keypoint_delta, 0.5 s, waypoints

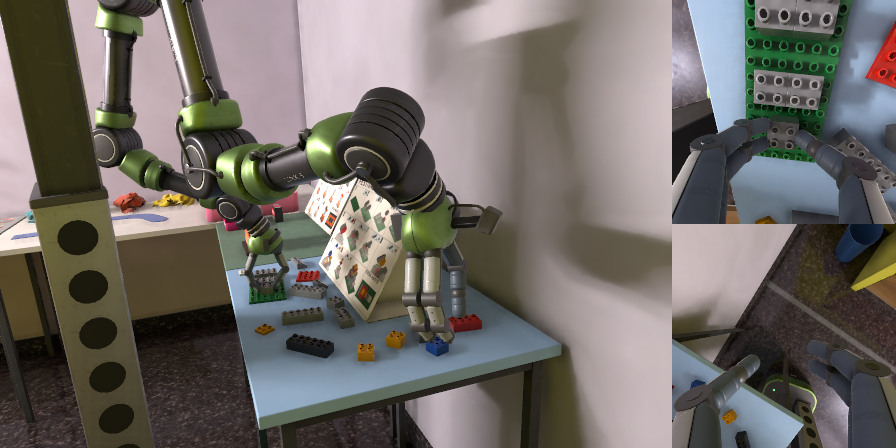R 119 259 508, 16 98 -13, -56 -1 -83, 52, tips 0 -35 145, 12 34 146, -12 34 146. L -210 460 1146, -6 100 -1, 98 6 17, 25, tips 0 20 144, 12 -23 146, -12 -23 146. Base. Camera 492, -2 26 97, 100 6 0

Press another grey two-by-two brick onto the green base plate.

R500500500502500503497500496t500500500i500501500m500501500 L500512500482500497512501502t500476490i500519494m500520494 B500500500
